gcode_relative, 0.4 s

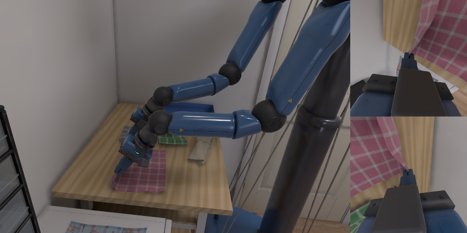R 631 9 79, 58 3 -82, 82 -1 58, 2. L 629 220 79, 58 -1 -82, -82 0 -58, 2. Base. Camera 480 828 583, -3 -90 -44, -100 0 6

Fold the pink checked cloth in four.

T1 G91 G1 X-38.1 Y0.6 Z-0.6 A0.1 B4.0 C0.4 S3.4
T2 G91 G1 X-40.4 Y3.0 Z-0.6 A0.5 B3.9 C0.6 S3.4
